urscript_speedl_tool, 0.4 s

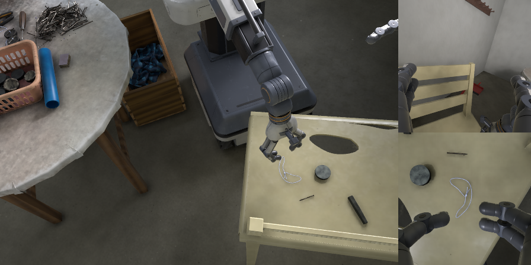R 150 956 438, 14 94 -31, -91 0 -41, 36, tips 0 -27 129, 12 26 130, -12 26 130. L 352 557 455, -61 4 -79, -78 -14 61, 126, tips 0 75 145, 12 -74 147, -12 -74 147. Camera 1487, -10 87 48, 99 12 0

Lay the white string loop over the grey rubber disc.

speedl(in_tool([-0.003, 0.010, 0.105, -0.01, -0.28, 0.01]), a=5) # right
rq_move(182) # right
set_thumb([0.000, 0.000, 0.000]) # right
set_index([0.000, 0.000, 0.000]) # right
set_middle([0.000, 0.000, 0.000]) # right
speedl(in_tool([0.000, 0.000, 0.000, 0.00, 0.00, 0.00]), a=5) # left
rq_move(0) # left
set_thumb([0.000, 0.000, 0.000]) # left
set_index([0.000, 0.000, 0.000]) # left
set_middle([0.000, 0.000, 0.000]) # left
